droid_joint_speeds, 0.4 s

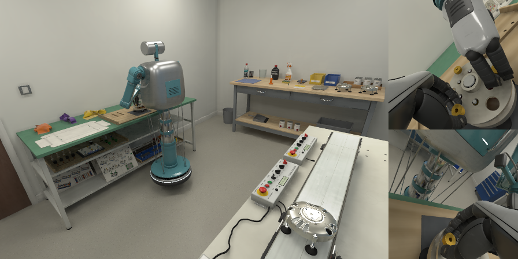R joints 68 18 -86 71 106 -78 -94, 399 -47 105, 0 0 -100, -77 64 0, 19, tips 14 29 124, 24 63 126, 7 63 125. L joints 24 19 -54 116 0 -90 53, 401 64 106, 0 0 -100, -100 7 0, 18, tips 16 -28 124, 24 -61 126, 6 -61 125. Torso joints 411. Base. Camera -1534 1245 739, 62 -67 -41, -75 -66 -4

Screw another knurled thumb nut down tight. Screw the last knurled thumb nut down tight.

[-0.11, 0.61, -0.10, 1.01, -0.87, 1.22, 2.32, 0.97, 0.000, 0.012, -0.003, -0.001, -0.009, -0.003, -0.002, -0.006, -0.003, 0.48, 0.55, -0.18, -0.21, 1.64, 1.05, -1.78, 0.97, -0.002, 0.003, 0.001, 0.000, 0.000, 0.000, 0.000, 0.000, 0.000, -0.001, 0.000, 0.000, 0.000]
